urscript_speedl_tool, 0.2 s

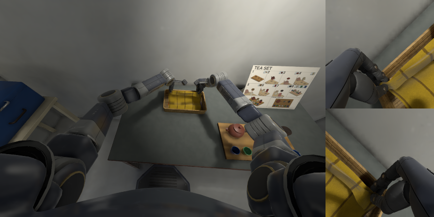R 265 596 560, 0 100 0, -13 0 99, 1, tips 16 29 124, 24 45 124, 7 45 125, -10 43 56, -22 42 51. L 62 597 573, 0 100 0, -25 0 -97, 0, tips 15 -33 124, 22 -47 125, 5 -45 124, -10 -43 56, -22 -42 51. Base. Head 3 56. Camera 696, 0 83 56, 100 0 0

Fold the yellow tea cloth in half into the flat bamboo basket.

speedl(in_tool([0.000, 0.000, 0.000, 0.00, 0.00, 0.00]), a=5) # right
rq_move(255) # right
set_thumb([0.000, 0.000, 0.000]) # right
set_index([0.000, 0.000, 0.000]) # right
set_middle([0.000, 0.000, 0.000]) # right
set_ring([0.000, 0.000, 0.000]) # right
set_little([0.000, 0.000, 0.000]) # right
speedl(in_tool([-0.002, -0.001, -0.001, 0.00, 0.00, 0.00]), a=5) # left
rq_move(255) # left
set_thumb([0.000, 0.000, 0.000]) # left
set_index([0.000, 0.000, 0.000]) # left
set_middle([0.000, 0.000, 0.000]) # left
set_ring([0.000, 0.000, 0.000]) # left
set_little([0.000, 0.000, 0.000]) # left
set_base([0.000, 0.000, 0.00])
set_head([0.00, 0.00])
